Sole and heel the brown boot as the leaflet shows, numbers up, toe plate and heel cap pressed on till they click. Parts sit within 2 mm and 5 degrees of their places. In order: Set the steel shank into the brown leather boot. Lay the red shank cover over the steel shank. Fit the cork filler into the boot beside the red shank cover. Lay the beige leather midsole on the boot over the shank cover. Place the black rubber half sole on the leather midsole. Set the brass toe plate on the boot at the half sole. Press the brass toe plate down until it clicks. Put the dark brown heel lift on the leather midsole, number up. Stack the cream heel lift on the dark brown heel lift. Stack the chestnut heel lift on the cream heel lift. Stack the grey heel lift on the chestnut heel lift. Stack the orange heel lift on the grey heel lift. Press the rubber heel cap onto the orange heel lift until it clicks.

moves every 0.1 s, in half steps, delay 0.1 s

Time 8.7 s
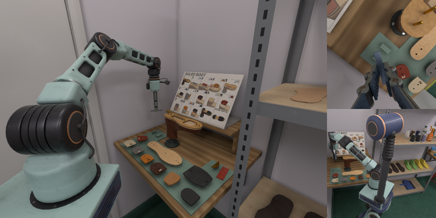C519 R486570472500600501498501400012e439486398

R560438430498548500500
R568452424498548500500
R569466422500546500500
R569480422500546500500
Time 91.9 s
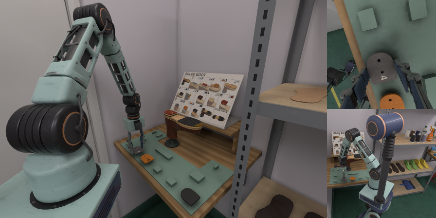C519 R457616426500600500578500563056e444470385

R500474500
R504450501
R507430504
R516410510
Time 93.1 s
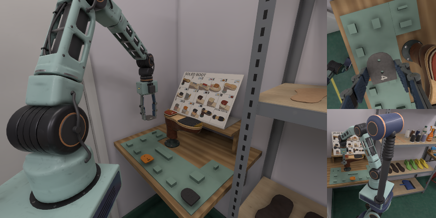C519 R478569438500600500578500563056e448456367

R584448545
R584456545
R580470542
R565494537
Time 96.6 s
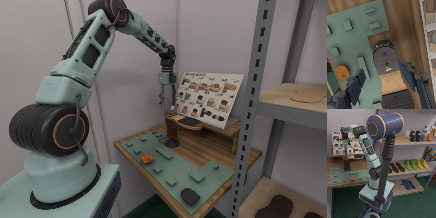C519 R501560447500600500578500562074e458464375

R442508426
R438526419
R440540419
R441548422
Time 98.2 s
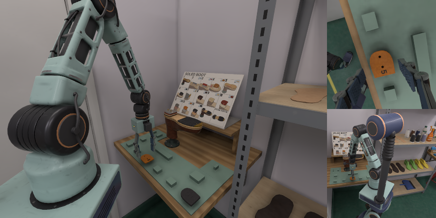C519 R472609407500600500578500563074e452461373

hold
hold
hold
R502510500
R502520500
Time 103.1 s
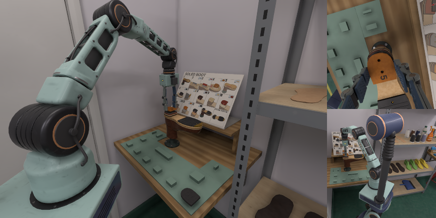C519 R505566453500600500578500562055e461471382

R500510500
hold
hold
R500500500500500500510
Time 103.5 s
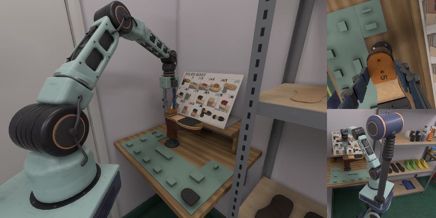C519 R505568453500600500578500562055e461471382

R500500500500500500508
hold
hold
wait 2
R500490498
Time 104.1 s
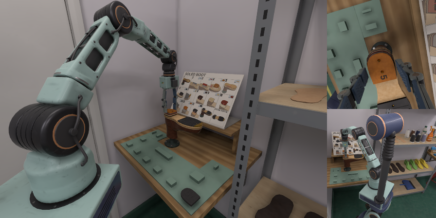C519 R505568453500600500578500562063e461471382

R499478494500500500509
R501464478
R504460460
R508470432
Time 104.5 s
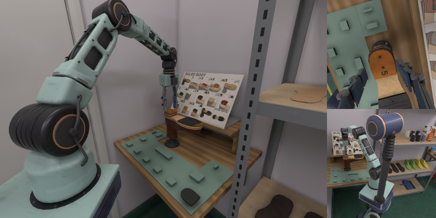C519 R505562449500600500578500562072e460466377

R512486408
R513500396
R511512396
R511520396
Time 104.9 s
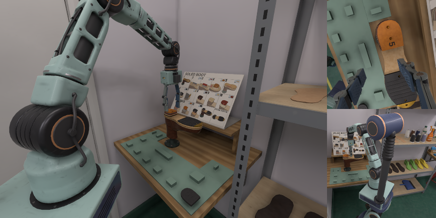C519 R508560432500600501578499562072e458458367

R511524396
R511528396
R511530398
R511534398
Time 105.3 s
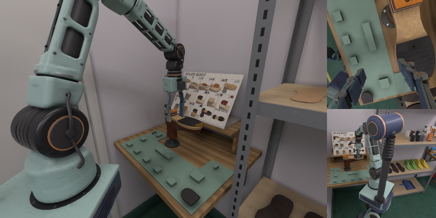C519 R511566407500600501578499562072e457451352

R512536400
R512538400
R512540400
R509546403
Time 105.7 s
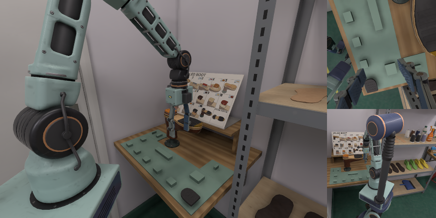C519 R513574385500600501578499562072e458449345

R509552405
R510556410498498500500
R511562414
R509572422
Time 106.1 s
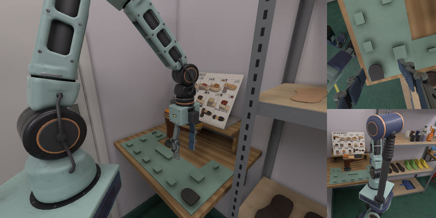C519 R516586365500600501578500563072e464450343

R508578432e559526519
R504578450
R504570468498500500500
R502552484
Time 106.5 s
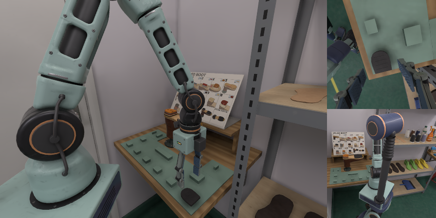C519 R517602352499600501578500563072e477457346

R499532496
R498514500
hold
hold
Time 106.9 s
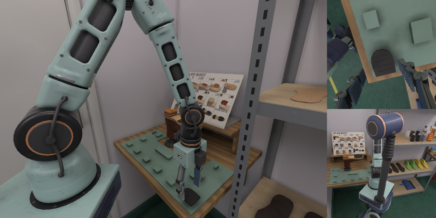C519 R517608351500600500578500563072e481459347

R503510505
R504522507
R503526505
R500524500
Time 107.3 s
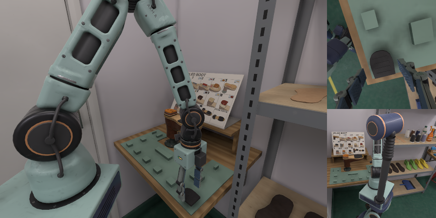C519 R518612352500600500578500563072e485461348

R500518500
R502512500
R500506500
hold
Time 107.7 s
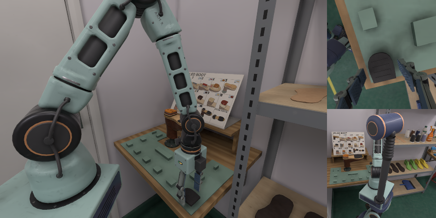C519 R518615352500600500578500563072e487463348

R500500500
R500500500500502500473
R500500500
R500500500500500500500
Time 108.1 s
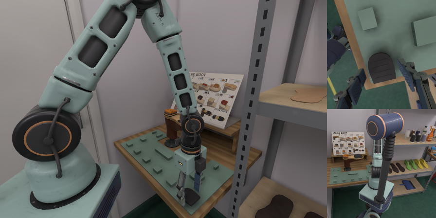C519 R518615352500600500578500562067e487463348

hold
hold
hold
R500500500500500500492
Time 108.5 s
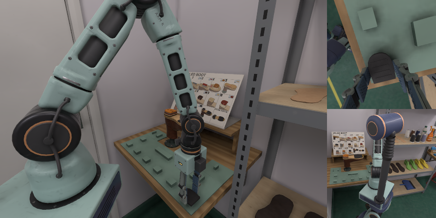C519 R518615352500600500578500562051e487463348

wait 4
R500488502
R499474504
R499450512
R498430524
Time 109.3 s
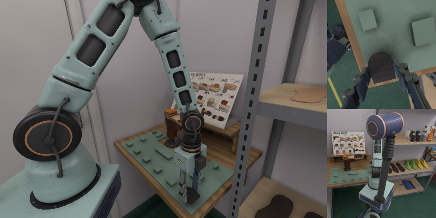C519 R518611352500600500578500562051e482460348

R496418542
R493414560
R492418574
R490424582
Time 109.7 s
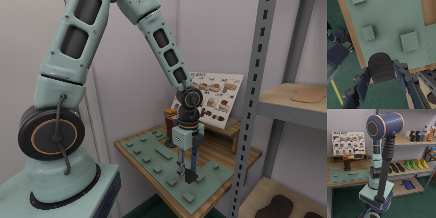C519 R517593362500600500578500562051e466452347

R490432590
R490438592
R489442596
R488444598502500500500
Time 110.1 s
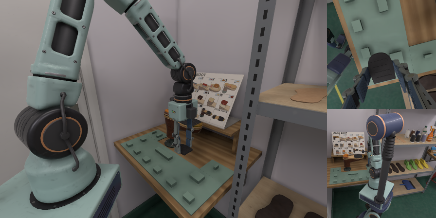C519 R514579381500600499578500562051e458450348

R488450600
R490452600
R490454600
R487456602e494516542
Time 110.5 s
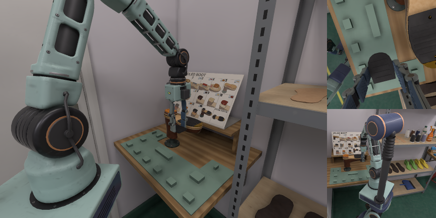C519 R512569400500600499578500562051e457451352

R487458604
R489462604
R489466604
R488470606
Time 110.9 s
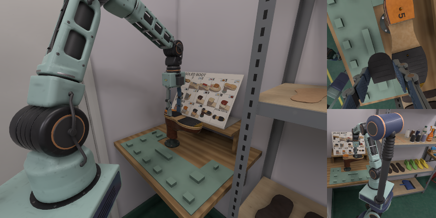C519 R509558425500600499578501562051e457457365

R487482604
R488496598
R491514580
R495530554
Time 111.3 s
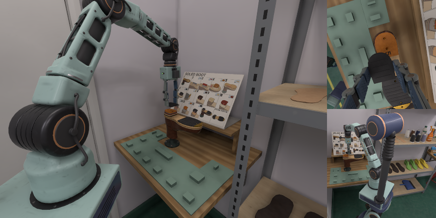C519 R506555447500600499578501562051e459467378

R497534528
R500526510
R500514502
hold
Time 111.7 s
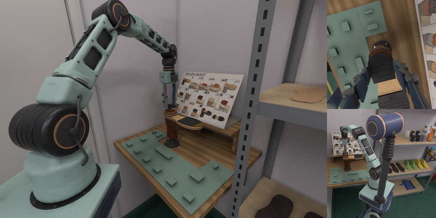C519 R505562453500600500578500562051e460470381

hold
hold
R502504499
R503508497
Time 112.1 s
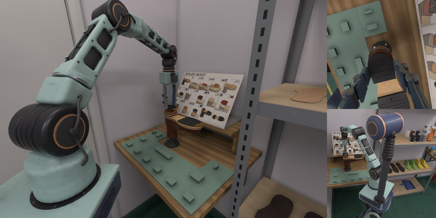C519 R505562453500600500578500562052e460470381

R500512498
R500514500
R500514500
R500512500
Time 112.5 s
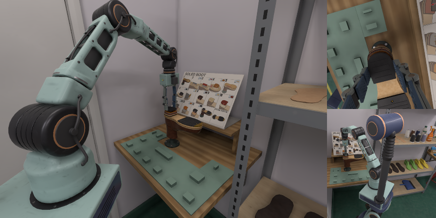C519 R505565452500600500578500562052e460470382

hold
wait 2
R500506500
R500510500
R500516500
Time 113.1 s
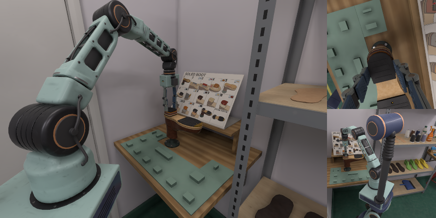C519 R505566452500600500578500562053e460471382

R500520500
R500526500
R500530500
hold
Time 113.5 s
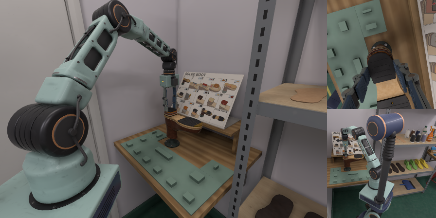C519 R505566452500600501578499562053e460471382

hold
R500522500
R500514500
R500508500
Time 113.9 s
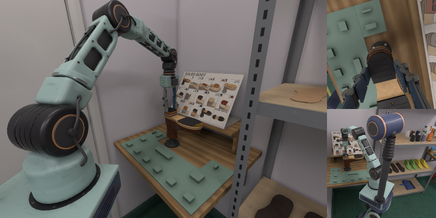C519 R506566452500600500578500562053e460471382

R500500500
R500496500
R500494500
hold
hold
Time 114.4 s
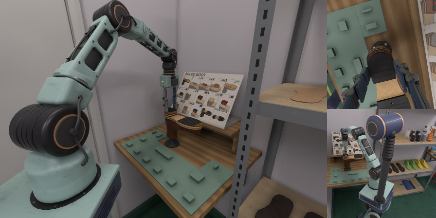C519 R506566452500600500578500562053e460470382

R500494500500500500510
R500494500500500500508
hold
hold
hold
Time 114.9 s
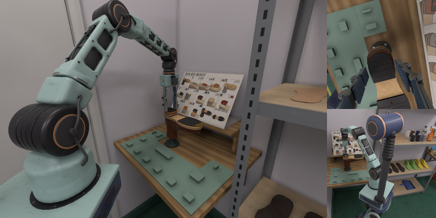C519 R506565453500600500578500562061e460470382

R498502500
hold
hold
hold
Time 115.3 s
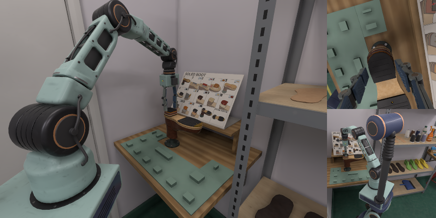C519 R505565452500600500578500562061e460470382

R500490500
R499478498500500500510
R492458492
R481442485
R467430475
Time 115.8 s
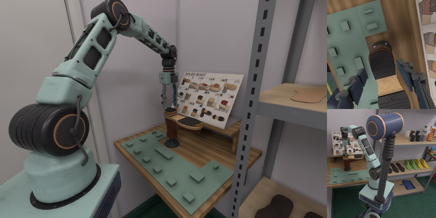C519 R504559451500600500578500562071e458466378

R455428466
R453436464500500502500
R459448467
R471466476
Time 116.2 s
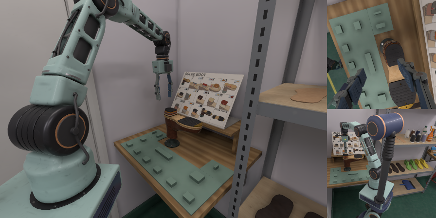C519 R496545445500600501578499562071e453459370

R481480487
R491492494
hold
hold
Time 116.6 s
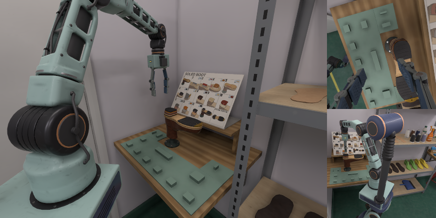C519 R492540441500600500578500562071e451456365

hold
hold
hold
hold
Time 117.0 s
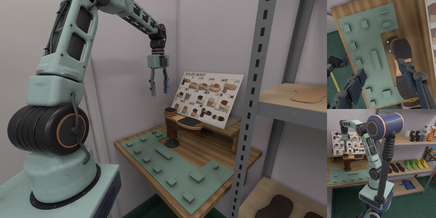C519 R492540441500600500578500562071e451456365

hold
hold
hold
hold
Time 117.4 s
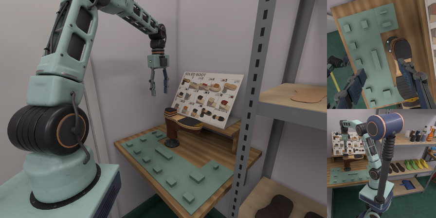C519 R492540441500600500578500562071e451456365

done
